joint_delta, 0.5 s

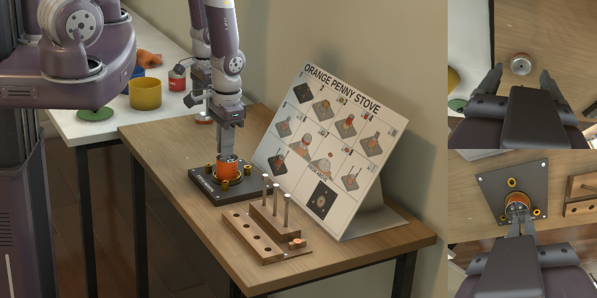R joints -33 47 29 94 0 11 7, 364 8 108, -1 -1 -100, 44 -90 0, 12. L joints 43 36 68 66 0 10 -16, 298 410 51, 0 1 -100, 46 -89 0, 80. Torso joints 855. Base. Camera 379 -1568 877, -1 90 -44, 100 2 1

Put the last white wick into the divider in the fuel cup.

R501525505482500486499498 B500500500
